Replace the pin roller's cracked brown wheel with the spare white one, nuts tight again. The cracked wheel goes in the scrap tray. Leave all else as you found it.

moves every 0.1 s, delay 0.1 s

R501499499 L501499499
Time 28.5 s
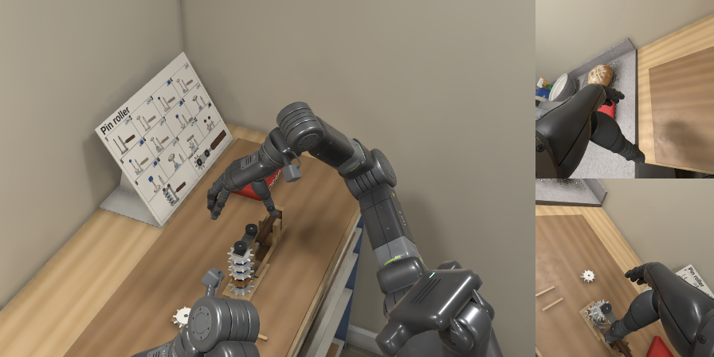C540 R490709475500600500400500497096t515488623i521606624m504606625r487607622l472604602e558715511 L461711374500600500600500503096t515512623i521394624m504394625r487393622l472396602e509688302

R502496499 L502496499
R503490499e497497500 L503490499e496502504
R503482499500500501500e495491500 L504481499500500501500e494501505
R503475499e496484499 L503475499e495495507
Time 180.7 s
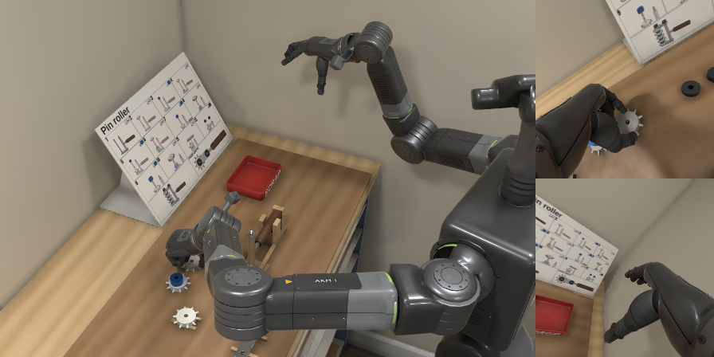C540 R523694582470592524427462557096t515488623i521606624m504606625r487607622l472604602e595726561 L457770498506599515592500461024t515481624i515428626m507455563r490458556l478459551e493697408

Lt500501500i500498500
Lt500502500i500498500
Lt500503500i500497500
hold
Lt500501500m500501505r500500503l500501502
Lt500499500m500501506r500501504l501502505
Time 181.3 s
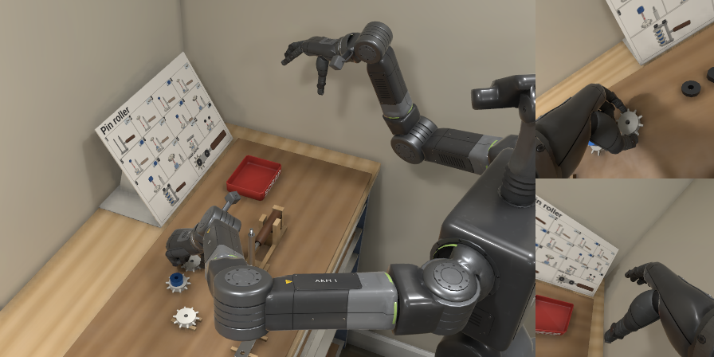C540 R523694582470592524427462557096t515488623i521606624m504606625r487607622l472604602e595726561 L457770498506599515592500461030t515485624i514424626m507455563r490458556l478459551e493697408

Lm500500507r500502508l500501504
Lm499500506r500501506
L501493500i501499500m499500505l500500502
L501483500r500500502
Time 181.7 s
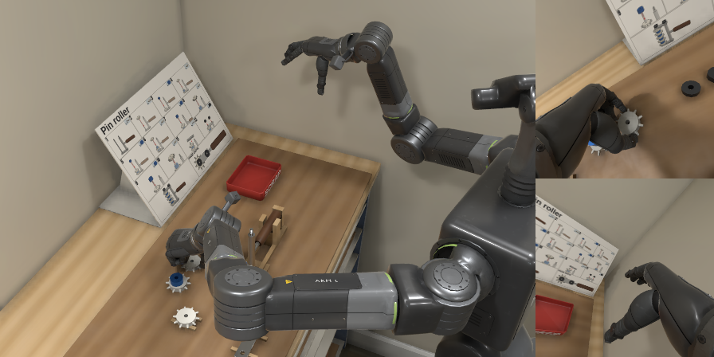C540 R523694582470592524427462557096t515488623i521606624m504606625r487607622l472604602e595726561 L457770498506599515592500461029t515484624i514424626m506456571r490460564l478460556e493697408

L501468500m500500502r500500502
L502455499l500500502
L502445499e502476493
L502441500e504472495
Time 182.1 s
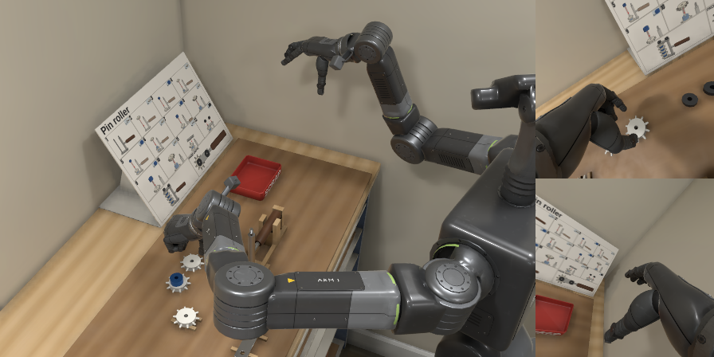C540 R523694582470592524427462557096t515488623i521606624m504606625r487607622l472604602e595726561 L457756498506599515592501461029t515484624i515423626m506456574r490460566l478460558e493692406

L507443497l501500501
L517450490
L528458483
L539473475
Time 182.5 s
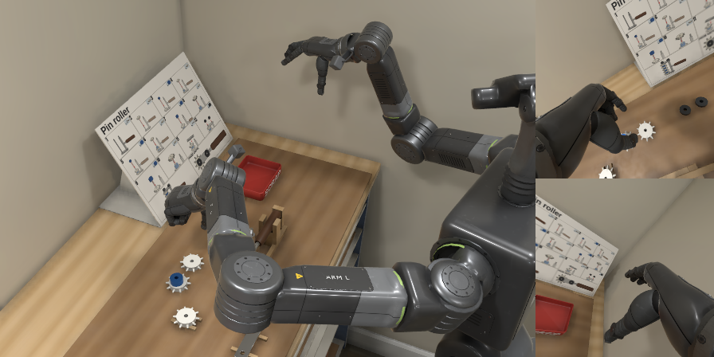C540 R523694583470592524427462557096t515488623i521606624m504606625r487607622l472604602e595726561 L461734496505599515592501461029t515484624i515423626m506456574r490460566l479460559e495682401

L546485470e508495470
L549491469e509497470
L544498473e508500475
L535507479e506503481
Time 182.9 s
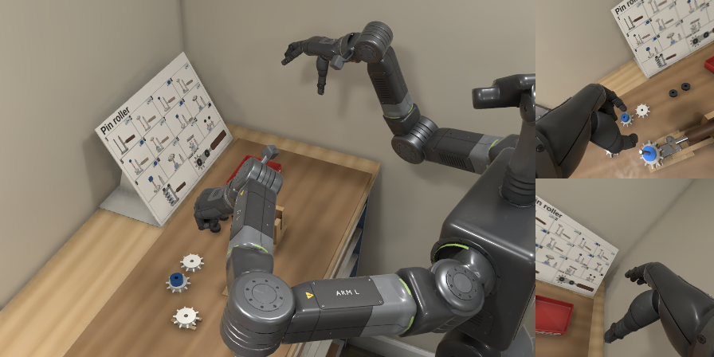C540 R523694582470592524427461557096t515488623i521606624m504606625r487607622l472604602e595726561 L479728484505599515592501461029t515484624i515423626m506456574r490460566l479460559e498680389

L522519487
L511532494
L504541498
L502542500
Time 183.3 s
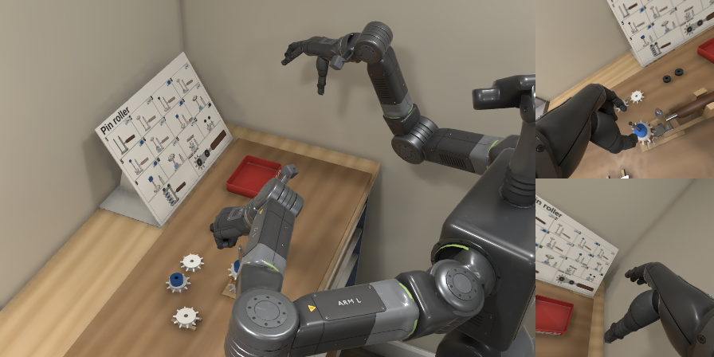C540 R523694582470592524427462557096t515488623i521606624m504606625r487607622l472604602e595726561 L487738479505599515592501461029t515484624i515423626m506456574r490460566l479460559e500683384

L502536500
L502527500e497509503
L501516500e499503503
hold
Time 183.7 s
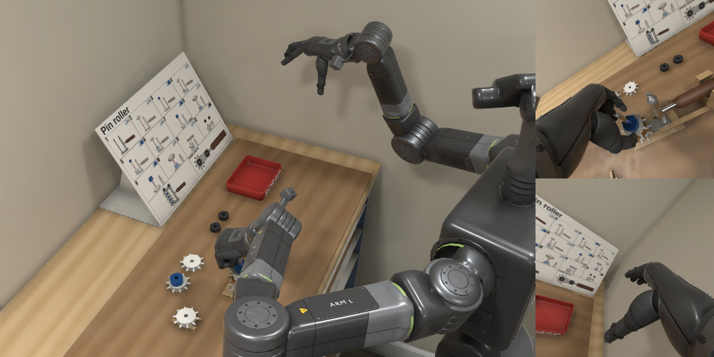C540 R523694582470592524427461557096t515488623i521606624m504606625r487607622l472604602e595726560 L487752479506599515592500461029t515484624i515423626m506456574r490460566l479460559e498688385

hold
L501496500
hold
hold
hold
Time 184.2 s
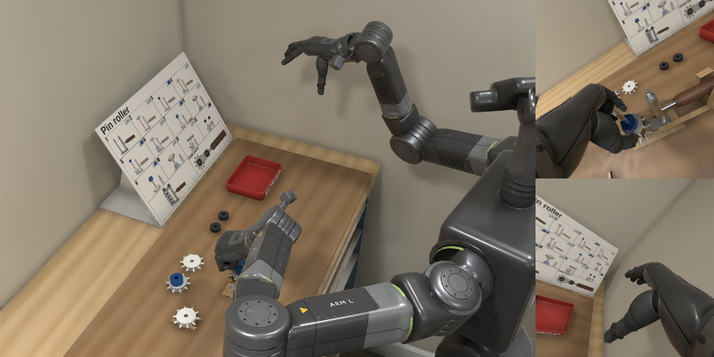C540 R523694582470592524427462557096t515488623i521606624m504606625r487607622l472604602e594726561 L487753479506599515592500461029t515484624i515423626m506456574r490460566l479460559e498688385

Lt501494500i500506500
Lt501489500i500511500
Lt500488500i500512500
Lt500489500i500513500
Lt499497500i500508500
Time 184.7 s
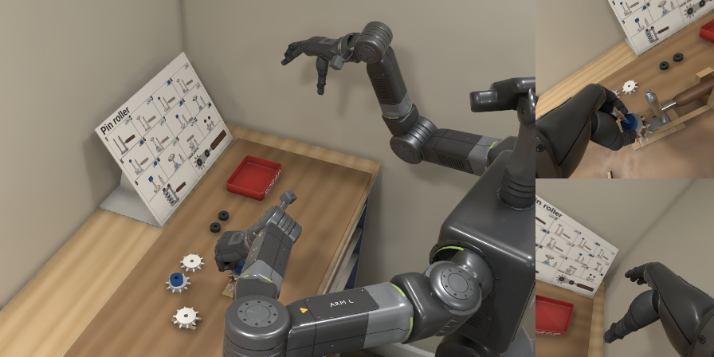C540 R523694582470592524427462557096t515488623i521606624m504606625r487607622l472604602e594726561 L487753479506599515592500461016t515475625i515432626m506456574r490460566l479460559e498688385

Lt501493498i501509497m500500499r500500499l500500499
Lt502484494i503517493m500500497r500500497l500500498
Lt503476492i504521491
L501494500i503520493m500500497r500500497l501499497
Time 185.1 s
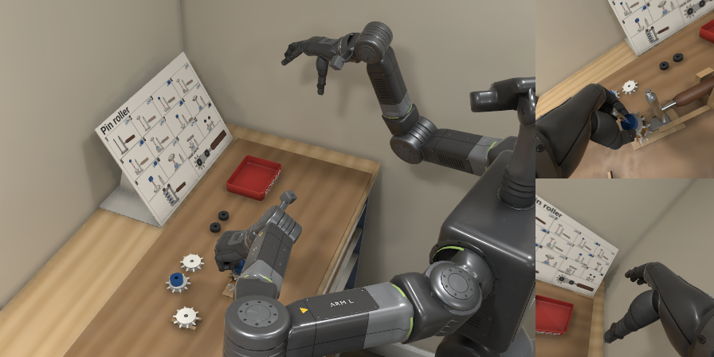C540 R523694582470592524427462557096t515488623i521606624m504606625r487607622l472604602e594726561 L487753479506599515592500461015t515475625i515435625m506456573r490460565l478460558e498688385

L502484500t501482496i501515496m500500497r500500497
L502473500t501489498i500509498m500500497l501499498
L502464500m500500497r500500497l500500498
L501460500i502511497m500500497l500500498
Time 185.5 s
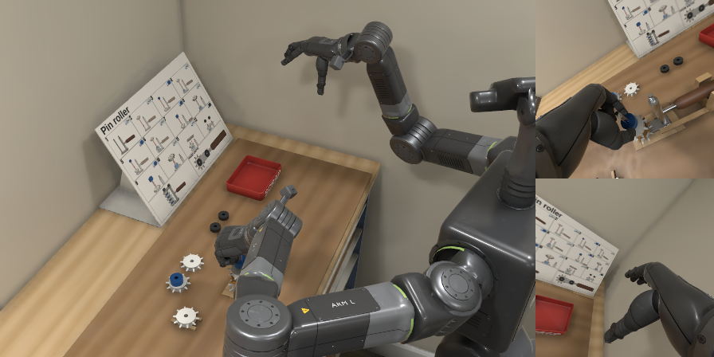C540 R523694582470592524427462557096t515488623i521606624m504606625r487607622l472604602e594726561 L487748479506599515592501461014t515474624i515434626m506456569r490460562l479459555e499687384

L501459501m500500497r500499497l500500498e504484499
L498466502e503486501
L493474506m500500497r500499497l500499498e501488505
L483484512
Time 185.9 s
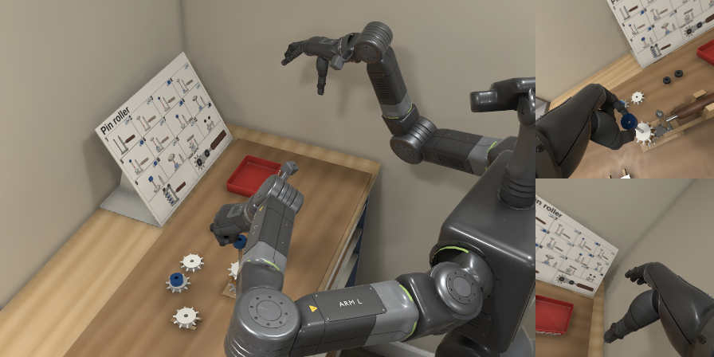C540 R523694582470592524427462557096t515488623i521606624m504606625r487607622l472604602e594726561 L486732480506599515592501461014t515474624i515434625m506456566r490459559l478459553e500681383

L471494519
L462502525m500499499r500499499
L457504528500499500500t501488497i501512497
L457510528t502485496i502514496r500498499e492502532
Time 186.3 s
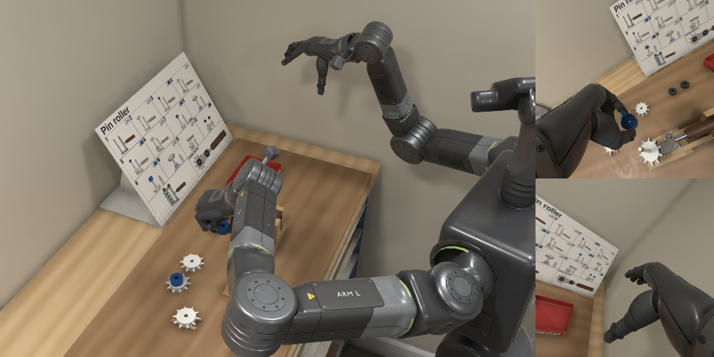C540 R523694582470592524427462557096t515488623i521606624m504606625r487607622l472604602e594726561 L475729486506599514592500461014t515474624i515434625m506456563r490459557l478458551e498680390

L461519525t502483495i502516495e493505530
L470532519t502481494i503518494e493513525
L483544511t502479494i503521493e494517517
L493552504t502477493i504523492
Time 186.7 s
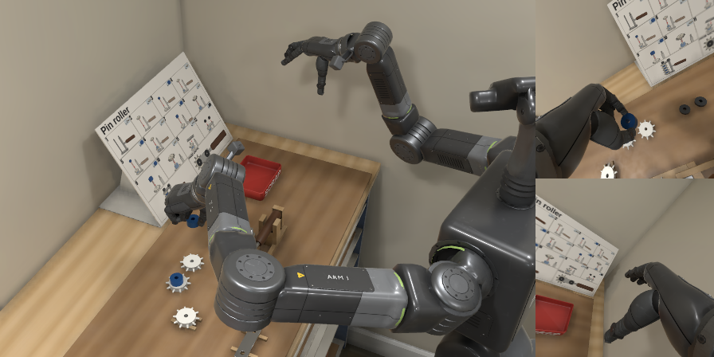C540 R523694583470592524427462557096t515488623i521606624m504606625r487607622l472604602e594726561 L459737497507599514592499462014t515473624i515434625m506455563r490457556l478458551e495682402

L498554501
L501549500
L502540500t502484496i503516495l500500499
L501527500t501487497i502514496
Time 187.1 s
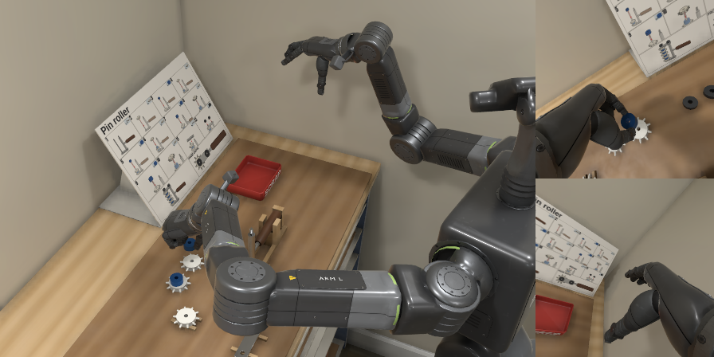C540 R523694582470592524427461557096t515488623i521606624m504606625r487607622l472604602e594726561 L457758498506599514592500462013t515473624i515435625m506455563r490457556l478458551e493691406

L501516500t501490498i501511497e499507505
L501509499e500501502
hold
Li502510497
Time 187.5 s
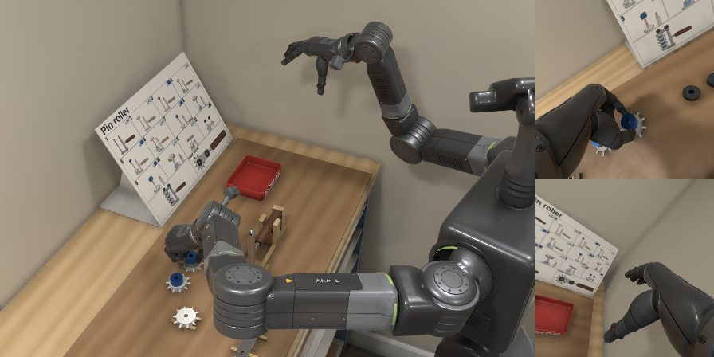C540 R523694582470592524427462557096t515488623i521606624m504606625r487607622l472604602e594726561 L457767498506599514592500462014t515474624i515435625m506455563r490457556l478458550e493695407

L502499500
hold
hold
hold
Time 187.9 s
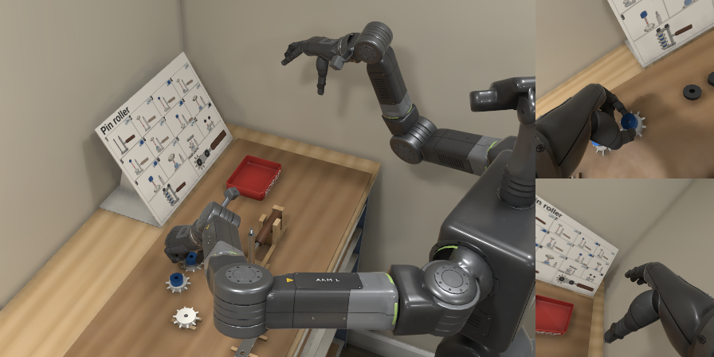C540 R523694582470592524427462557096t515488623i521606624m504606625r487607622l472604602e594726561 L457767498506599514592500462014t515474625i515435625m506455563r490457556l478458550e493694407

Lt501494499i501505499
Lt500501500i500501500
Li500499500
Lt500502500i500498500
Lt500502500i500498500
Lt500503500i500497500
Lt500507500i500492500m500501504r500502504l501501503
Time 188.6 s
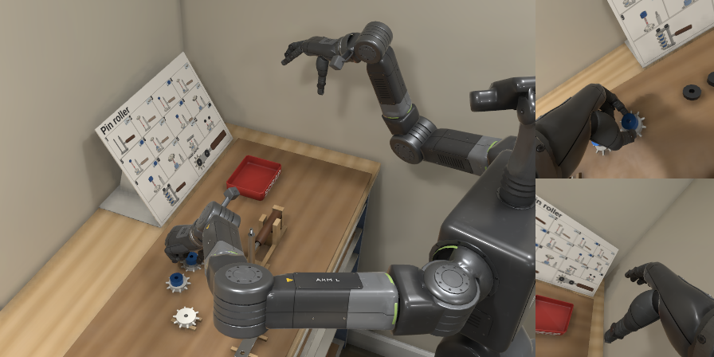C540 R523694582470592524427462557096t515488623i521606624m504606625r487607622l472604602e594726561 L457767498506599514592500462018t515476625i516432625m506455563r490457556l478458550e493694407

Lt501511500i500487500m500501506r500501504l500501503
Lt501514500i500485500r500502507l501502506
Lt500510500m500500506r500500504l500501503
Lm500500506r500500504
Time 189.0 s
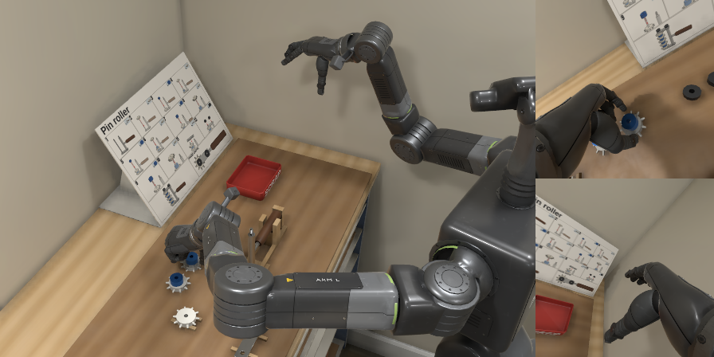C540 R523694582470592524427462557096t515488623i521606624m504606625r487607622l472604602e594726561 L457767498506599514592500462034t515487625i515420626m506456568r490458560l478460554e493694407

Lr500500502l500500502
Lr500500502
hold
Lr500501502l500500502
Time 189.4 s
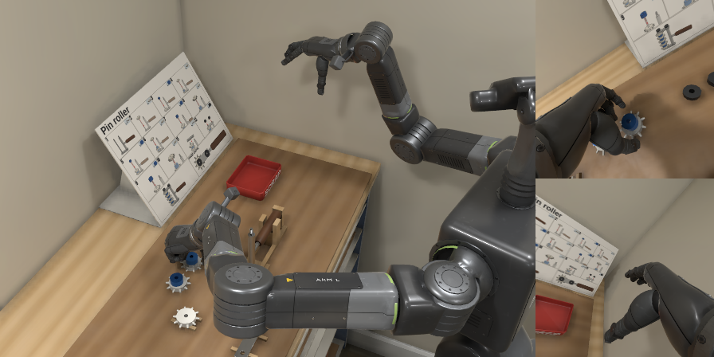C540 R523694582470592524427462557096t515488623i521606624m504606625r487607622l472604602e594726561 L457767498506599514592500462042t515492625i515415626m506456574r490459564l478460557e493694407

hold
L501494500
L501485500l501500501
L501472500
L501459500
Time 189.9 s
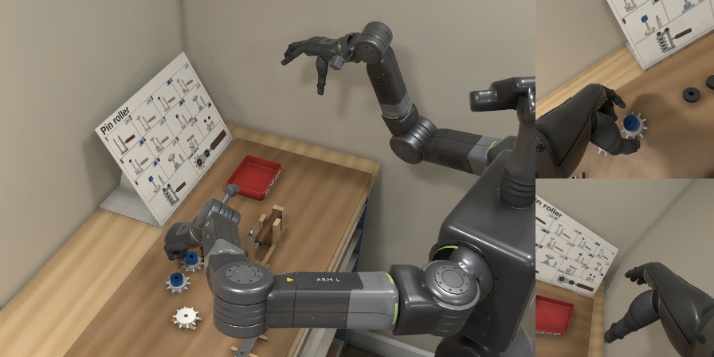C540 R523694582470592524427462557096t515488623i521606624m504606625r487607622l472604602e594726561 L457764498506599515592500462042t515492625i515415626m506456574r490460566l479461559e493694407

L501451499
L502446499e504477494
L507448497e505476493
L515451492e506478488
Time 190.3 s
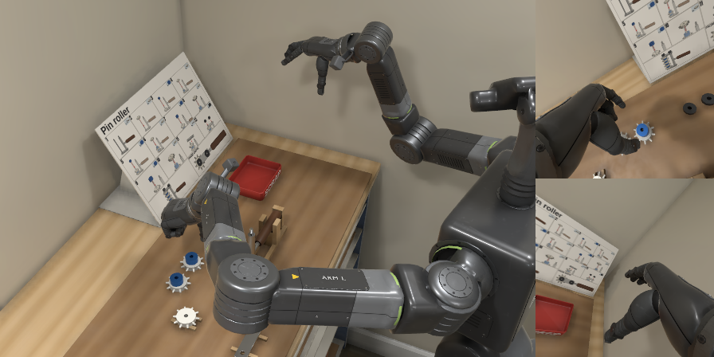C540 R523694582470592524427462557096t515488623i521606624m504606625r487607622l472604602e594726561 L457744498506599515592500462042t515492625i515415625m506456574r490460566l479461560e494686404

L526461485
L536473478500501500500
L543485474
L545492472
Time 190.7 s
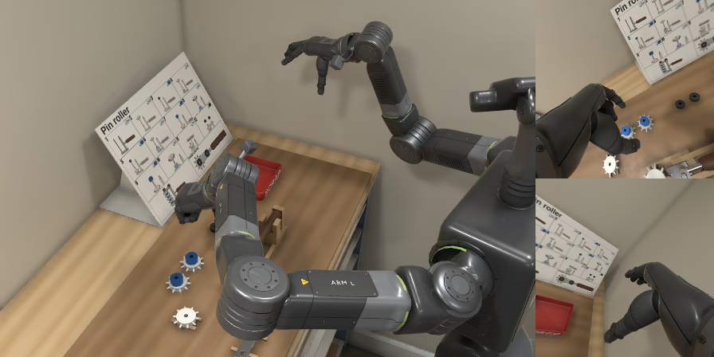C540 R523694582470592524427462557096t515488623i521606624m504606625r487607622l472604602e594726561 L468730491505599515592501461042t515492625i515415625m506456574r490460566l479461560e497680396

L543496474e508498474
L538500477
L528509484
L516523491499501499500
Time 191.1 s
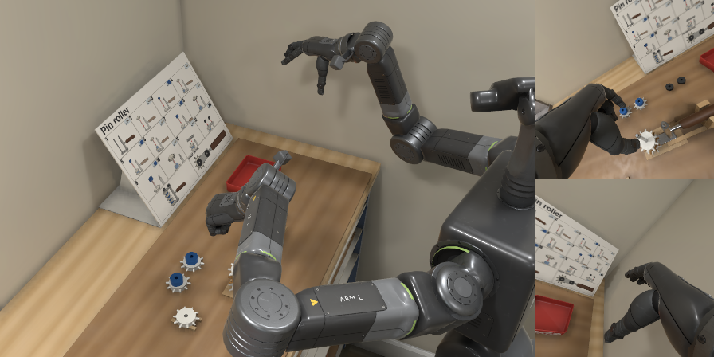C540 R523694582470592524427461557096t515488623i521606624m504606625r487607622l472604602e594726561 L484729481505599515592501461042t515492625i515415625m506456574r490460566l479461560e500679385

L507533496
L503538499
L502538500
L502537500e496512504
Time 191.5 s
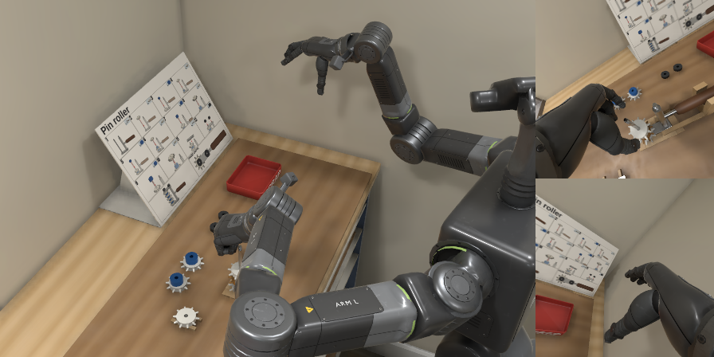C540 R523694582470592524427462557096t515488623i521606624m504606625r487607622l472604602e594726561 L487743479506599514592500461042t515492625i515415625m506456574r490460566l479461560e499684384

L502532500e497508505
L501523500
L501514500
hold
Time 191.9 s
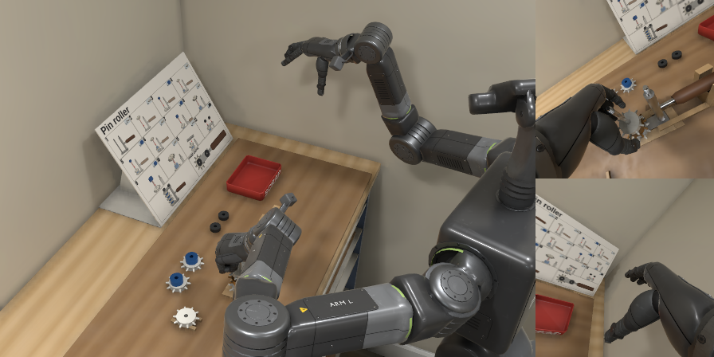C540 R523694582470592524427462557096t515488623i521606624m504606625r487607622l472604602e594727561 L487755479506599514592500460042t515492625i515415625m506456574r490460566l479461560e498689386

hold
hold
Lt500499500i499503500
Lt500493500i499508500
Lt500490500i500512500
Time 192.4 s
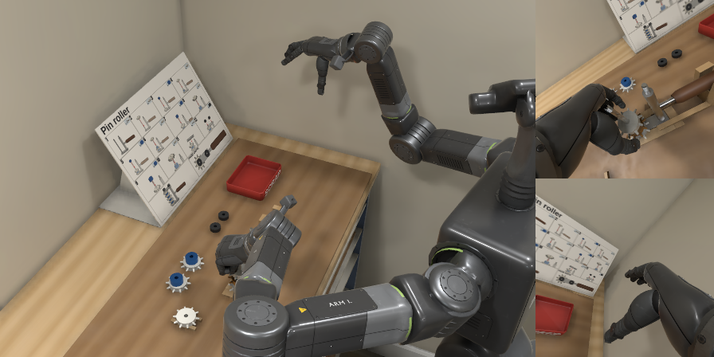C540 R523694582470592524427462557096t515488623i521606624m504606625r487607622l472604602e593727561 L487756479506599514592500460041t515492625i515416626m506456574r490460566l479461560e498689386

Lt500490500i500512500
Lt500491500i500513500
Lt500491500i500513500
Lt500501499i500503499
